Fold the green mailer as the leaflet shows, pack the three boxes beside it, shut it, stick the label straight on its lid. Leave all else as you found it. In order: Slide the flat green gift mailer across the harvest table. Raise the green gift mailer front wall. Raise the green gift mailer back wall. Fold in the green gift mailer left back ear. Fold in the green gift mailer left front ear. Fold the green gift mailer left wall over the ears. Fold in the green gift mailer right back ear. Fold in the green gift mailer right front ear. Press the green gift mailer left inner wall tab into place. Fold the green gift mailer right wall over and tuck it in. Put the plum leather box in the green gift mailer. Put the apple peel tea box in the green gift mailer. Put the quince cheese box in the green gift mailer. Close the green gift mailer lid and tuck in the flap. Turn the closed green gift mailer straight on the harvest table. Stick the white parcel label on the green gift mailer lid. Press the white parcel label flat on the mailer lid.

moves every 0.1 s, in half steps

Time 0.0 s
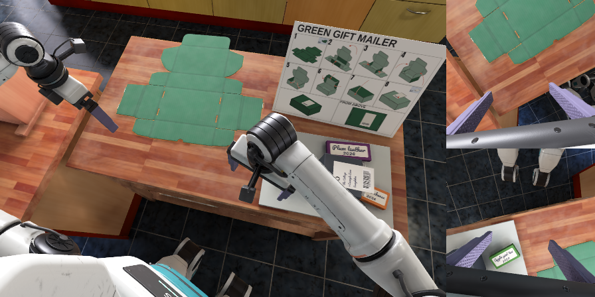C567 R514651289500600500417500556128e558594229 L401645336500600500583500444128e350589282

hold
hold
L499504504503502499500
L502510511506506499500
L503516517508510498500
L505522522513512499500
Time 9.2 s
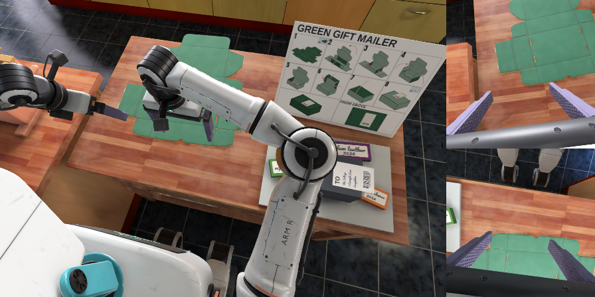C567 R465651325500600500403500523128e529594285 L402649342508594533597500477128e329604294

hold
hold
R517514540511498498484 L512514537506498499484
R533526577523494498468 L522528572510496499468
R540534591526494498500 L526536587510496499500
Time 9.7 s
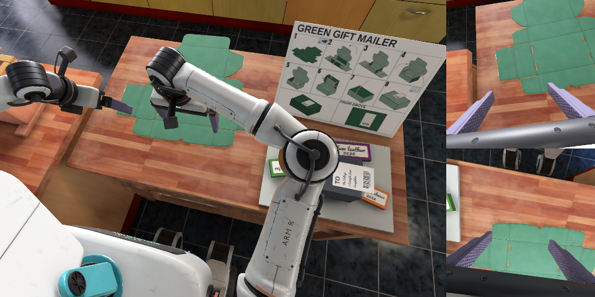C567 R470655335501599510402499520128e530596285 L405653352507592537598500479111e331605297

R540532591527494496460 L526534587511496498460
R539530590528494497461 L523532585514496497480
R539530590528494497466 L525532586514496497482
R539532590528494497500 L526534587513496499500e538506530
R539530590528494497484 L525534586513496499484
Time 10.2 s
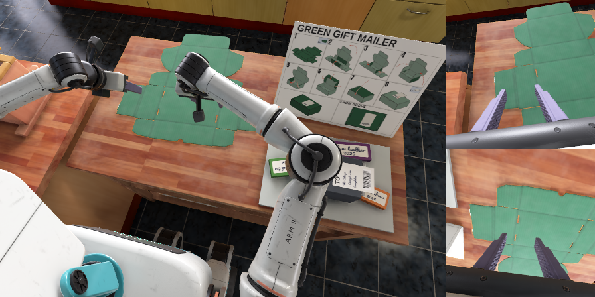C567 R481664360503594535401498514053e534602285 L412662376507588547599501483053e341608306

R539530590528494497500e508520503 L525530586514496497500
R537530592529494495484 L525532586514496497484
R537532589528494497500 L526534587513496499500
R539532590528494497484 L526534587513496499484
R539530590528494497500 L526532587514494497500
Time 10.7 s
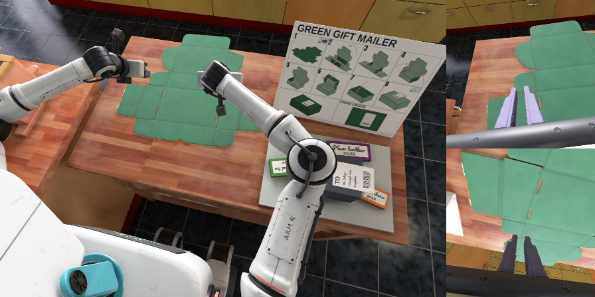C567 R492672385504582558400499508016e535609286 L419671399507582557599501487016e354613314

R537532589528492497484 L526532584514494497484
R536530591528492497500 L526534584514496497500
R535528585527494496500 L524530580513496499500
R521518552 L515518550
R505506518507500500500
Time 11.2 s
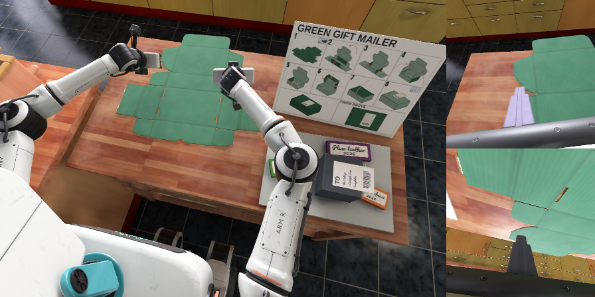C567 R501679404503569572400500503000e531620288 L425679417505577563600500491000e370619319

R499496502 L499498502
hold
R501504503 L501504503
R499520512 L502520511
R500538522 L503540521
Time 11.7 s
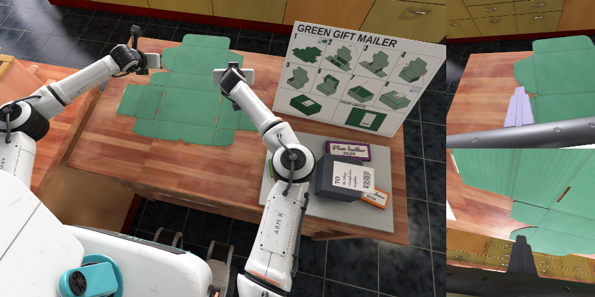C567 R501681405503568573400500503000e530621289 L425681419506577564600500491000e371620320

R498548528 L502552526501500498500
R500544526 L502548523
R500536514 L501538513
R501528506 L502528504
R502516501 L500516500
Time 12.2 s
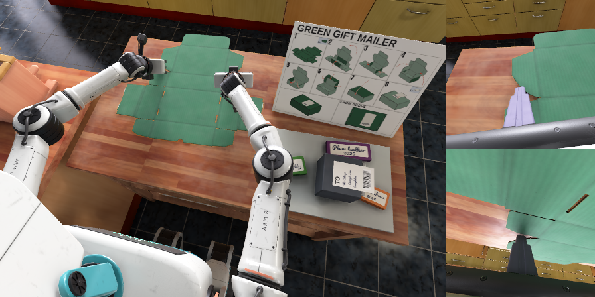C567 R501691410502568573400500503000e521628291 L425691423506576565600499491000e377626320

hold
hold
R479514498 L519514493
R462516492497500501500 L534516482
R458516462492496502500 L535516458493504500500
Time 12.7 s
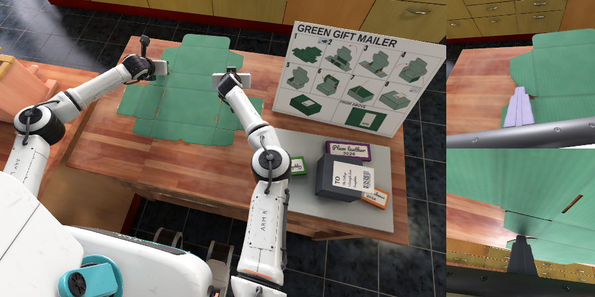C567 R498691409504568573400501504000e520628291 L428691421505575566600501492000e377626320

R464516428483496503500 L525516437486506500500
R484516408477498502500 L510516423481504500500
R497516407474498502500 L505516420480504501500
R503516408473500501500 L506516418479506503500
R509514417473500501500 L510514423479506503500
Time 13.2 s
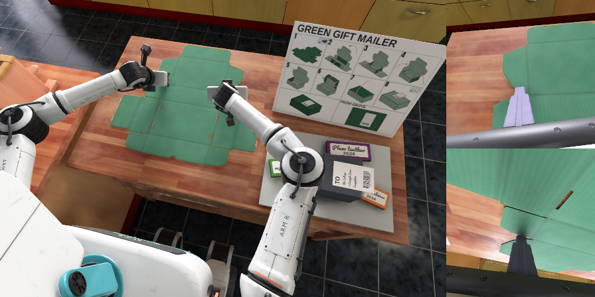C567 R495691388502579561400500503000e535621287 L430691402507583555599500487000e369623319

R508514445 L507514449
R504514476490500501500 L503514478
hold
L500512493494502501500
hold
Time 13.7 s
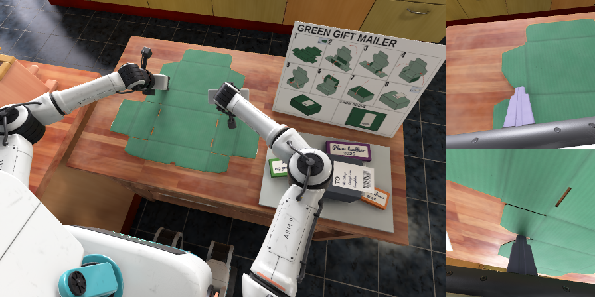C567 R496691384501582558400500503000e538620285 L431691398508585552599500486000e367622319

hold
L499512494 B499500500
B492500500
B480500500
B467500500
B455500500
